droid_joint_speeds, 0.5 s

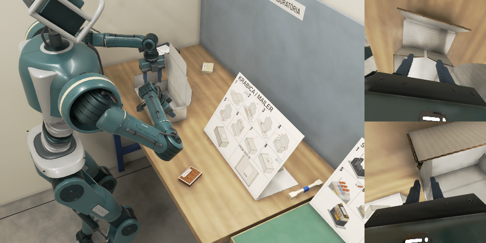R joints 45 14 -78 101 15 -82 84, 451 36 57, 55 13 -82, 1 99 17, 27. L joints 49 45 -57 93 63 -92 -58, 476 260 78, 1 -1 -100, 99 -13 1, 59. Torso joints 428. Base. Camera -174 -1137 1136, 38 66 -65, 87 -50 1

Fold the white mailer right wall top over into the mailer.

[-0.03, -0.21, -0.15, -0.32, -0.23, -0.19, 0.12, 0.88, 0.00, -0.01, 0.00, -0.01, 0.00, 0.00, 0.00, 0.47, 0.000, 0.000, 0.000, 0.000]
